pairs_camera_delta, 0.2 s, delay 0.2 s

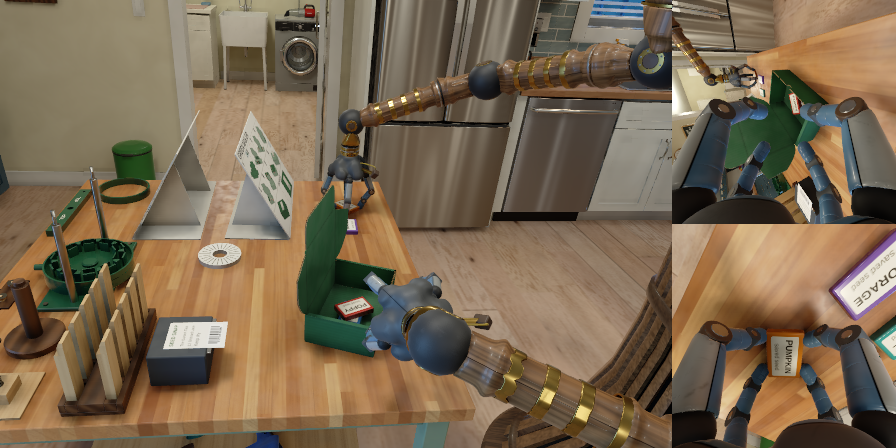R 35 -67 1664, -5 88 48, -100 -2 -5, 67, tips 0 -44 178, 43 6 177, 5 42 177, -42 -4 177. L 111 153 908, -7 1 100, 69 72 4, 70, tips 0 44 178, 44 0 179, 0 -45 179, -45 0 179. Base. Camera 748, 5 -88 -48

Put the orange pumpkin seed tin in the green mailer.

R: position x=+0 y=-18 z=-10 rotation rx=+0.7 ry=-0.8 rz=+1.5 grip=-15 thumb thumb_x=+0 thumb_y=+13 thumb_z=-4 index index_x=-14 index_y=-14 index_z=-5 middle middle_x=-9 middle_y=-16 middle_z=-6 ring ring_x=+13 ring_y=+11 ring_z=-5 | L: position x=+0 y=+0 z=+0 grip=-1 thumb thumb_x=+0 thumb_y=+0 thumb_z=+0 index index_x=-1 index_y=+0 index_z=-1 middle middle_x=+0 middle_y=+1 middle_z=-1 ring ring_x=+1 ring_y=+0 ring_z=+0 | base forward=+0 left=+0 turn_left=+0.0
